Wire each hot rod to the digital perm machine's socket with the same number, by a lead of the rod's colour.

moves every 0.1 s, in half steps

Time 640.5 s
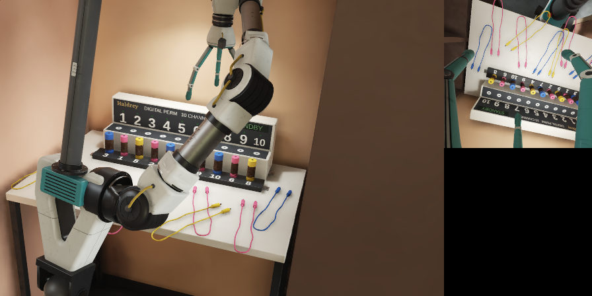C525 R509618595500600500413500549175t500404700i583548700m417548700e523588517

R496498500
R488510497500498500500t500506500i495497500m505497500
R472526496500494500500t500512500i490494500m510494500e524520502
R447556491500488500500t500512500i490494500m510494500e534528497
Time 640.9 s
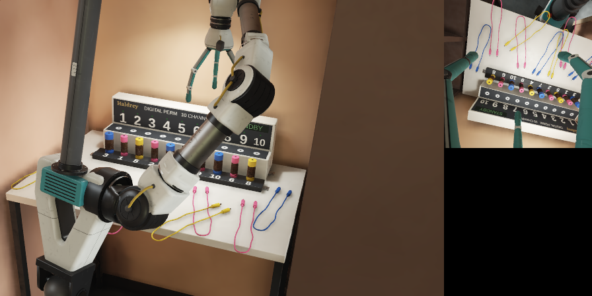C525 R506620594500600500412500547160t500414700i575543700m425543700e524588517

R421588489500484500500t500511500i491495500m509495500e540534497
R398610495500478500500t500511500i490495500m510495500e541538514
R383618506500476500500t500511500i491495500m509495500e531534533
R378616524500474500500t500511500i491495500m509495500
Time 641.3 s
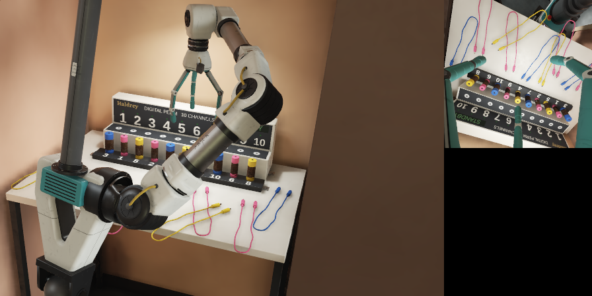C525 R491639594501600500407501536133t500428700i563537700m437537700e529593519

R374614537500476502500t500511500i491494500m509494500
R374608545500476502500t500511500i491494500m509494500
R373606549500476502500t500511500i490494500m510494500
R390592545500478502500t500511500i490495500m510495500
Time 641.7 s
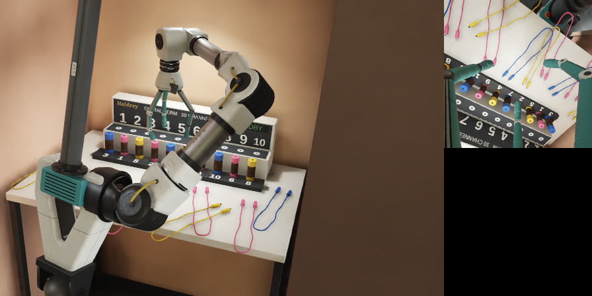C525 R470657602501600499402501522104t500443700i551529700m449529700e526595532

R413572535502482502500t500511500i490495500m510495500e472508564
R444544521t500512500i490494500m510494500
Rt500512500i490494500m510494500
R490506501t500512500i490494500m510494500
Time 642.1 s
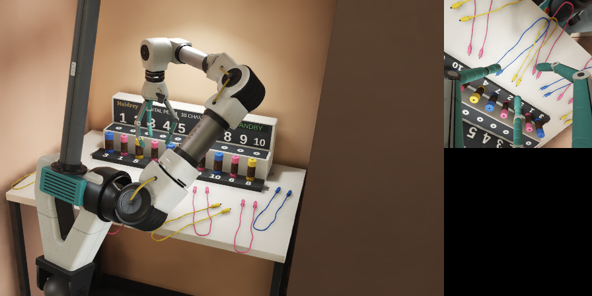C525 R461665606500600500401500516074t500459700i538522700m462522700e522595541

Rt500512500i489494500m511494500
R498498500500500500500t500512500i489494500m511494500
Rt500513500i489494500m511494500
Rt500512500i489493500m511493500
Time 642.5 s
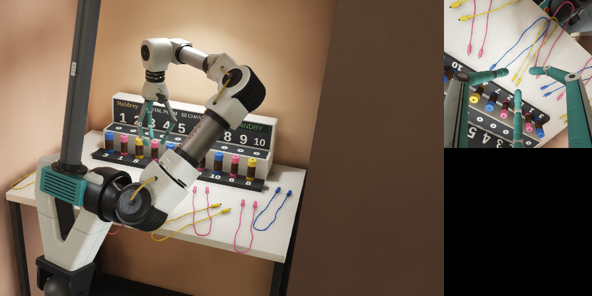C525 R461665606500600500401500516042t500475700i525514700m475514700e522595541

Rt500506500i495497500m505497500
Rt500503500i495497500m505497500
Rt500505498i494497498m506497498 B499501507
Rt500501500i499499500m501499500 B496504522
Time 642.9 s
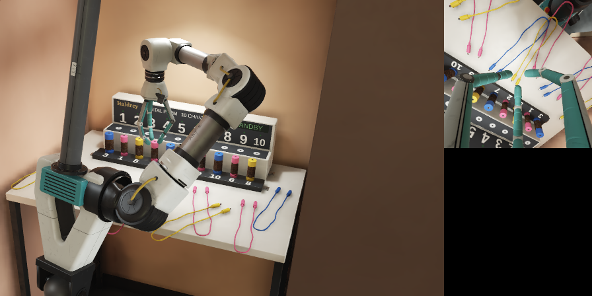C525 R460665606500600500401500515025t500482699i517510699m483510699e521595541

Rt500499500i499500500m501499500 B492508540
B489510554
B487511561
B488511559
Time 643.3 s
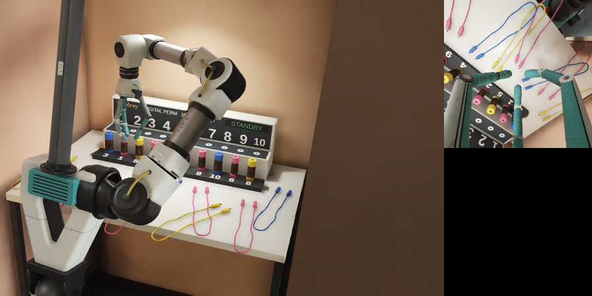C525 R437665611500600500400500499027t500480699i517510699m483510699e510595555

R500498496 B490509550
B494505533
B497502515
hold
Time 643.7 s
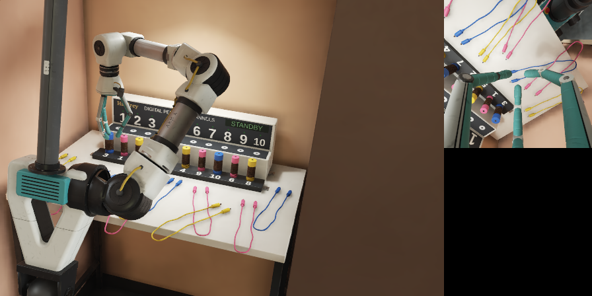C525 R426665611500600500400500491027t500480699i517510699m483510699e502595563

hold
hold
hold
hold
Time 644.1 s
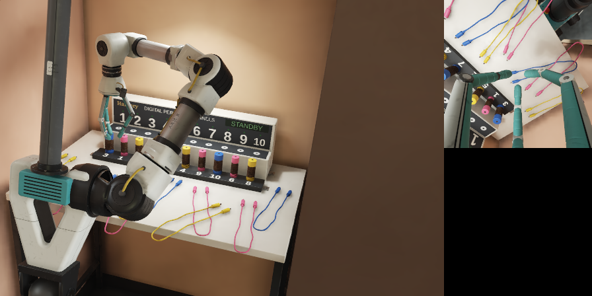C525 R427665611500600500400500491027t500480699i517510699m483510699e502595563

hold
R496500500
hold
Re504498500
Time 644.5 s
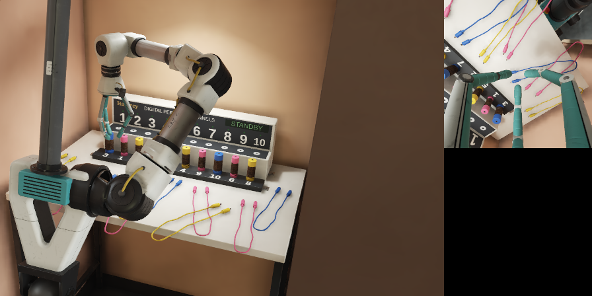C525 R426665611500600500400500491027t500480699i517510699m483510699e501595563

Re504494498
R498498498e504490498
Re504488500
Re502486500
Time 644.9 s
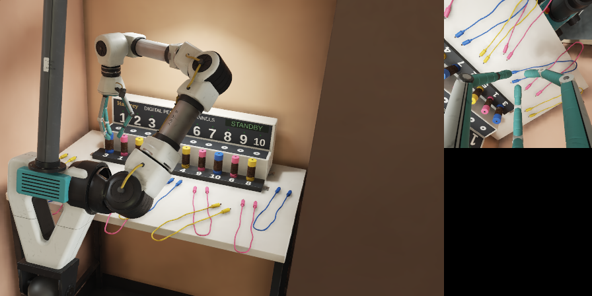C525 R426665611500600500400500491027t500480699i517510699m483510699e501593563

Re502484498
Re500482498
Re500480498
Re500476500
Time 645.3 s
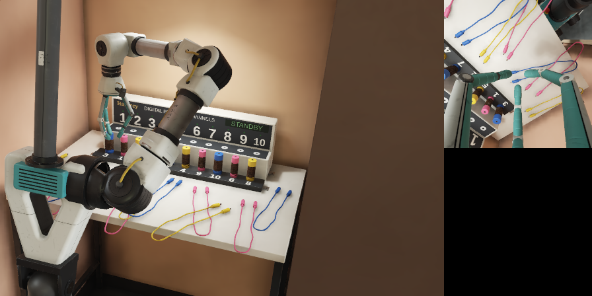C525 R426665611500600500400500491027t500480699i517510699m483510699e501590562

R496500498e500474500
Re500472500
Re500472500
Re500470500
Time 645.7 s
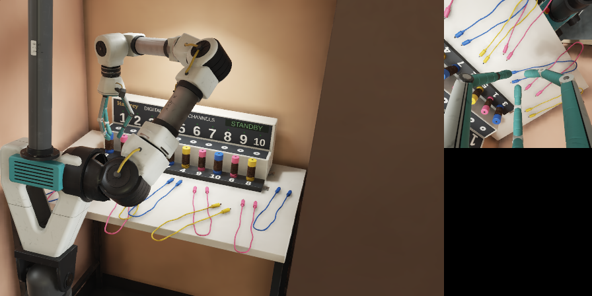C525 R426666611500600500400500491027t500480699i517510699m483510699e500585562

Re500470502
Re500468502
Re500468504
Re498466504
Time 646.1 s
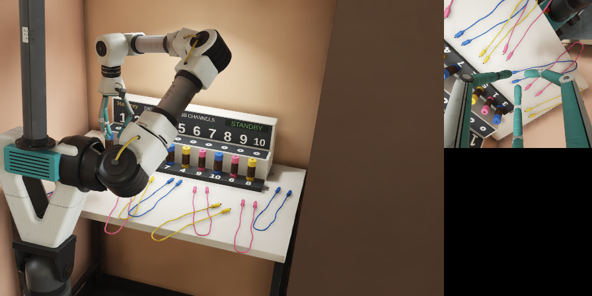C525 R426666611500600500400500491027t500480699i517510699m483510699e500579562

Re498466504
R498500498e498468504
Re499470506
Re499470506
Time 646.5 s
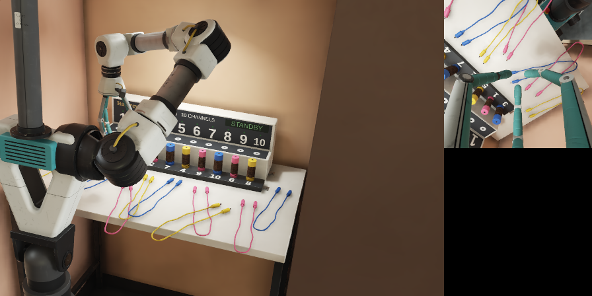C525 R426666611500600500400500491027t500480699i517510699m483510699e499573563

Re499470508
Re497468508
Re497470510
Re497470510
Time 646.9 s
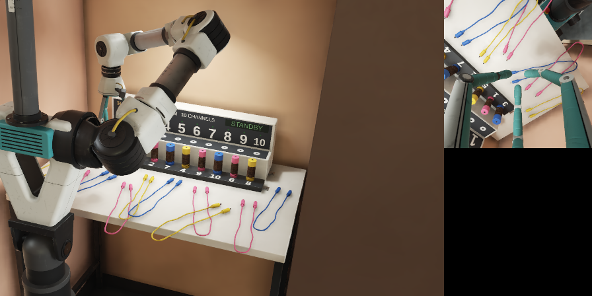C525 R426666611500600500400500491027t500480699i517510699m483510699e498567565

Re499470510
Re499470510
Re497470512
Re497470512
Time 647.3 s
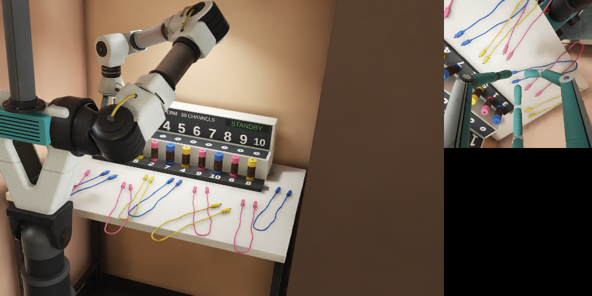C525 R426666611500600500400500491027t500480699i517510699m483510699e497562566

Re497472512
Re499474512
Re499474514
R498496498e499472514
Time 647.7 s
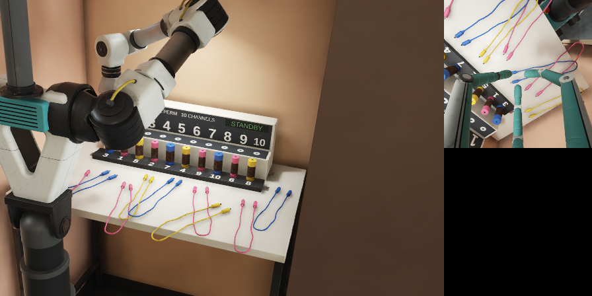C525 R426666611500600500400500491027t500480699i517510699m483510699e496557569

Re497472516
Re497472516
Re497476516
Re497478512
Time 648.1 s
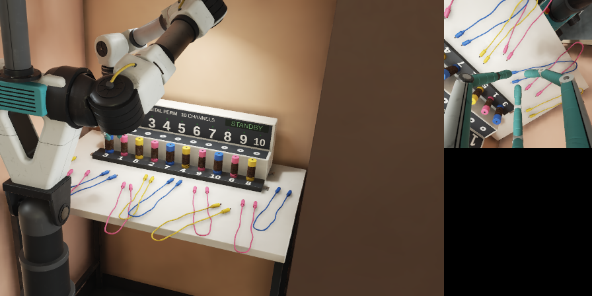C525 R426666611500600500400500491027t500480699i517510699m483510699e494551571

Re499482510
Re499486510
Re499488508
Re499490508
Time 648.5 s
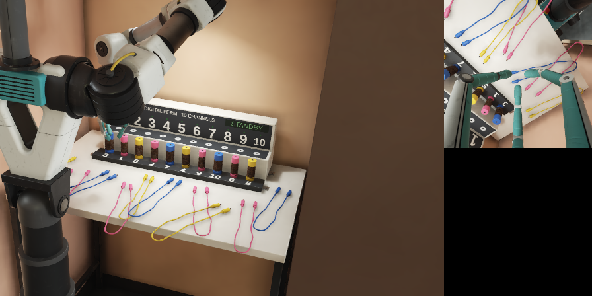C525 R426666611500600500400500491027t500480699i517510699m483510699e494548573

Re499490506
hold
Re502494504
R496496498
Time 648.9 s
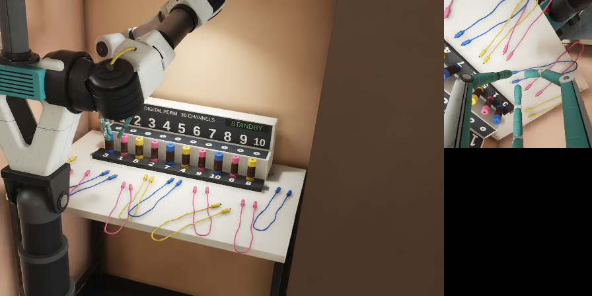C525 R426666611500600500400500491027t500480699i517510699m483510699e493547574

hold
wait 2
R496498498
R487502491497498506500
R464508477494494518500e516516499
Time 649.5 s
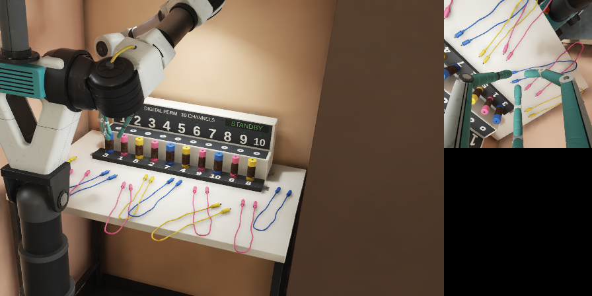C525 R426665611500600500400500491027t500480699i517510699m483510699e493546575

R437514458489490533500e528528498
R410514446486488549500e536538497
R389510440487490563500e549552494
R378498449491496576500e559564489
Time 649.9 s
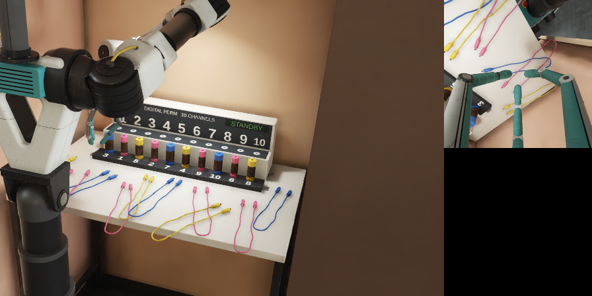C525 R411668603476597492404475486027t500480699i517510699m483510699e497552575

R378486467499504580500e568574484
R392478493507514579500e568580480
R418482521512526569500e570588476
R454492546517538558500e573590468
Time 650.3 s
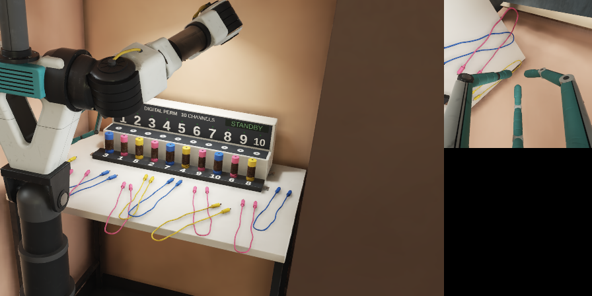C525 R390664600436577495424436490027t500480699i517510699m483510699e507563572

R493512562519548540500e571586464
R529534563518550524500e562582459
R552554555515548507500e558572461
R563564540510542495500e547562464
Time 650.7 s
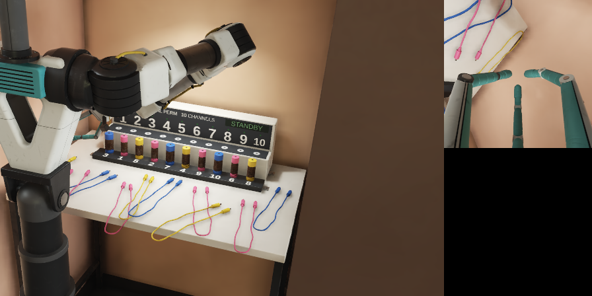C525 R391667612426564521435424502027t500480699i517510699m483510699e516575567

R562564523505534488500e537548469
R551552510501524488500
R534534503501514492500
hold
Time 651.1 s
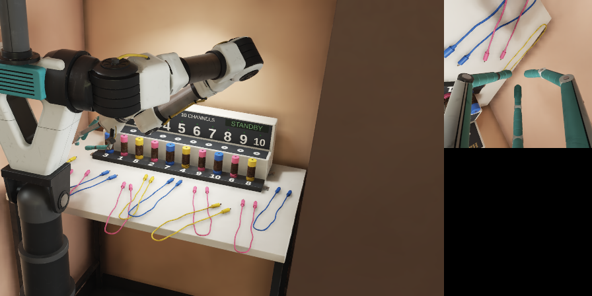C525 R401677616434567533432427511027t500480699i517510699m483510699e521582563

hold
R498500498500502498500
hold
hold
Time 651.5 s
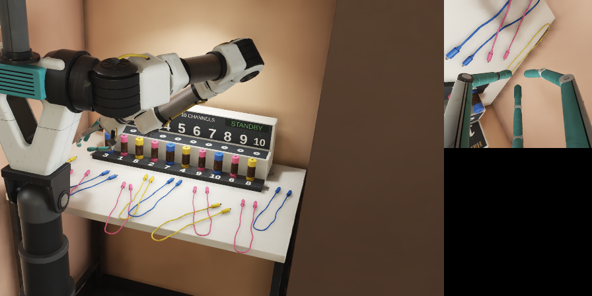C525 R402678616435568535432428512027t500480699i517510699m483510699e521582563

R496498500
R496498504
R492502517504502496500
R487510539509506491500e482516519
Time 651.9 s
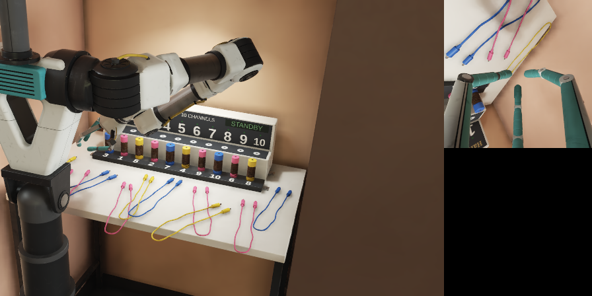C525 R402678617435568535431428512027t500480699i517510699m483510699e521582564

R480518567513510483500e465526535
R473528586516514477500e448538548
R468536598517518469500e431548556
R462544597515518461500e414554563
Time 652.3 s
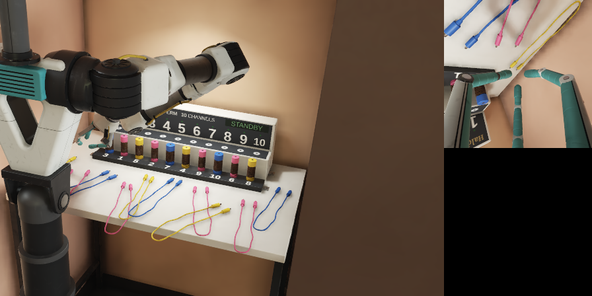C525 R399684633448572546423437511027t500480699i517510699m483510699e512587571

R457550585510518453500e400562564
R453558558502516448500e384570562
R450562526493512443500e377572556
R446560493485506442500e376570546
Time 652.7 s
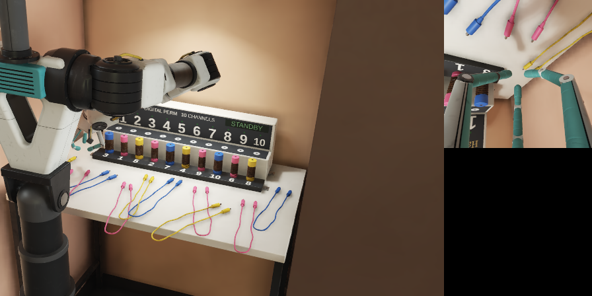C525 R393694643475583550409462518027t500480699i517510699m483510699e494598582

R445554461477500444500e377568536
R447542437470494449500e385560524
R450530425468492457500e398552515
R458520426469490465500e415540509
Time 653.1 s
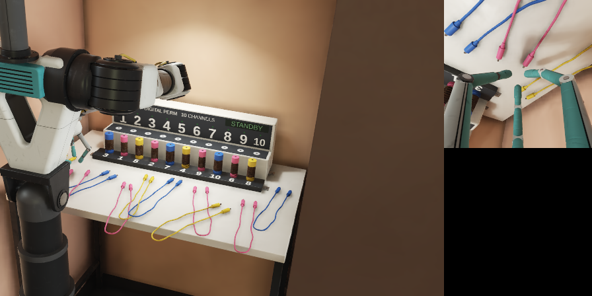C525 R386702633499594534402492518027t500480699i517510699m483510699e474608587

R467512437474490474500e437528505
R480504458483492483500e460516503
R490500477
hold
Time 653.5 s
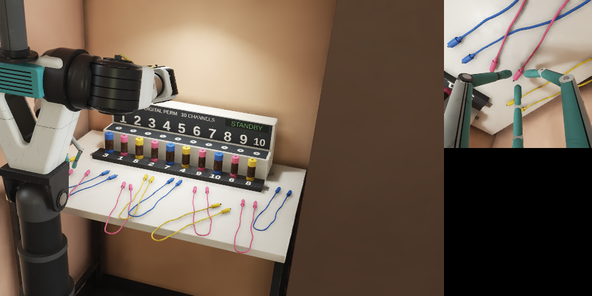C525 R384704626507596525401504514027t500480699i517510699m483510699e466612588

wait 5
R496498498
hold
hold
hold
R496504502
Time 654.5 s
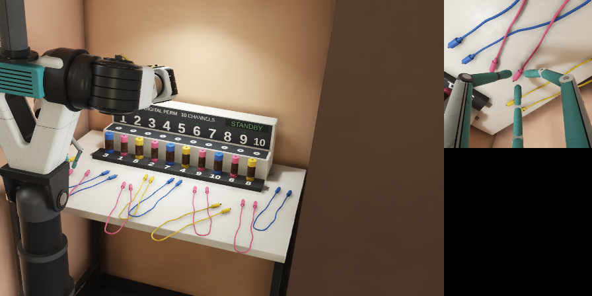C525 R383704625507596525401504514027t500480699i517510699m483510699e465612588

R494512505
R491526507
R491538507
R494546503
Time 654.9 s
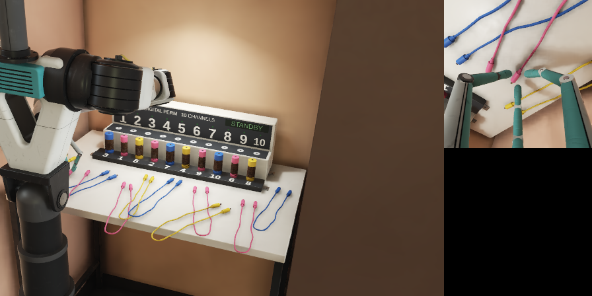C525 R382709627507597525401504514027t500480699i517510699m483510699e464614587

R496544502
R498534500
R500526500t500502500i499499501m502499500
R502522500t500505500i501500502m504498500
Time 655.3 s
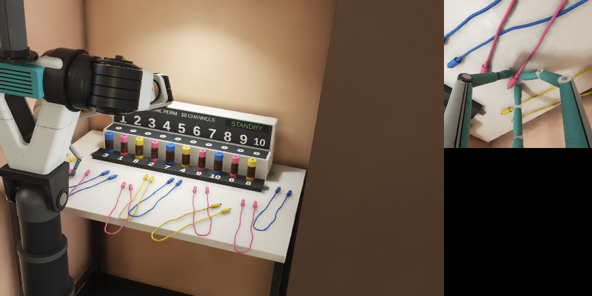C525 R382712627507596526401503514021t500481699i510507696m484509699e462617586

Rt500504500i503500503m504498500
Rt500504500i503500503m504498500
Rt500504500m504498500
Ri503499503m504498500
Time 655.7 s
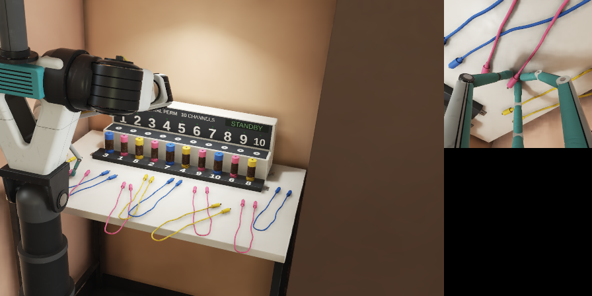C525 R382712627508596526401504514015t500482699i508507696m489507699e462617586

Ri502499503m504498500
Rm504497500
Ri502499503m499500500
Rt500499501i501499503
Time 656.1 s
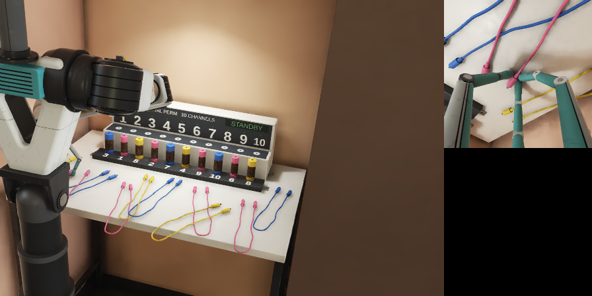C525 R382712627508596526401504514011t500482699i505504697m491506700e461617586

hold
Ri500499502
Rt500505498i498498499m507496497
Rt500516495i485491493m521488491
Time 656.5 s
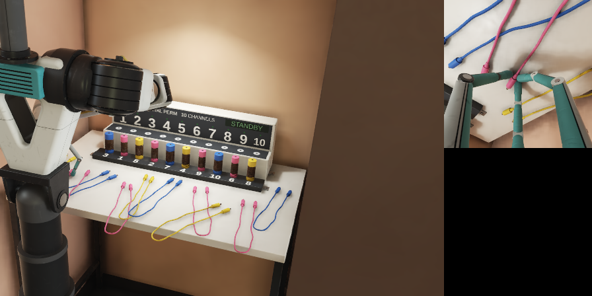C525 R382713627508596526401505514007t500483698i502502697m492505698e461617586

Rt500527490i473484484m532481482
Rt500528490i471483483m533481481
Rt500526490i472484483
hold
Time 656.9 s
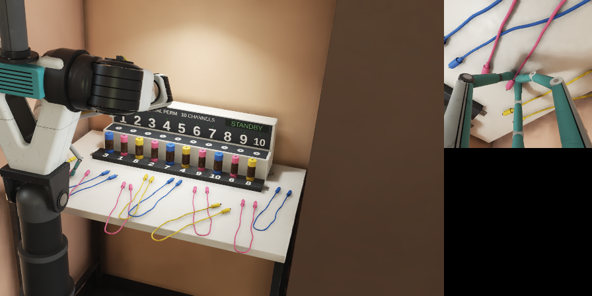C525 R383713627508596526401504514001t500486696i500500696m495503697e462618586

hold
R496514498498500502500
hold
R496506498
R496496498
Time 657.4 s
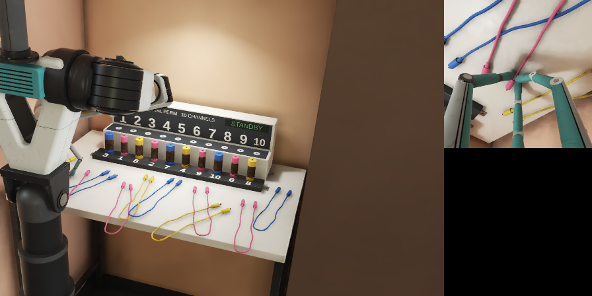C525 R383713627508596525401504514001t500486696i500500696m495503697e462618586

R496476498
R496458498
R498452498
R500460498t500513496i479488489m521486488e509474507
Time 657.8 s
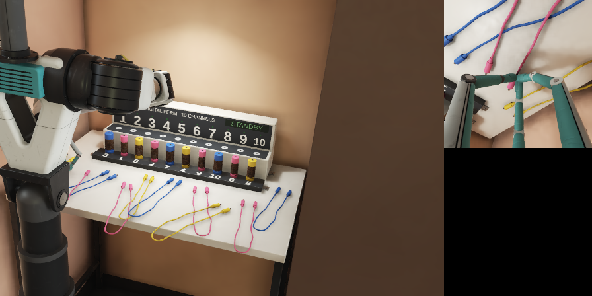C525 R382707627507597525401503514000t500492695i502500697m499504697e463615587

R500476498t500512497i480489490m519486490
Rt500509499i483492492m514488493
Rt500506499i487495494m509490495
Rm510489495
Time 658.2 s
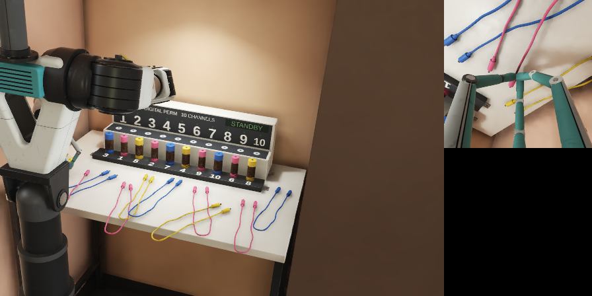C525 R382705627507597525401503514000t500490697i504499698m500505697e464613588

Rt500508498i485495494
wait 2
Ri484495493m511489494
Rt500509497
hold
